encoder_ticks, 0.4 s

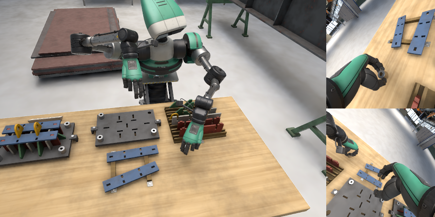R joints 141 51 -96 99 91 -85 47, 541 -188 285, 0 -1 -100, 100 2 0, 41, tips 14 19 125, 24 75 125, 6 75 125, -10 40 66, -21 39 59. L joints 93 12 -65 54 68 -66 3, 705 8 68, 0 0 -100, -82 57 0, 22, tips 15 -28 124, 24 -65 125, 7 -65 126, -10 -40 62, -21 -40 56. Torso joints 186. Base. Camera 1193 -227 794, -71 17 -68, 19 98 4
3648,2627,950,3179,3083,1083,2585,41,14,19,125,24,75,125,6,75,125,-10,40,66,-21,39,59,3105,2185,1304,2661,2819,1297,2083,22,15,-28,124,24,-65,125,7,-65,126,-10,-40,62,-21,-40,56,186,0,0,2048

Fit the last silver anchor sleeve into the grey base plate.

3648,2627,950,3181,3082,1083,2586,42,14,19,125,24,75,125,6,76,126,-10,40,66,-21,39,59,3183,2194,1321,2710,2862,1209,2103,6,16,-40,121,23,-59,123,6,-58,123,-10,-40,59,-21,-41,53,186,0,0,2048
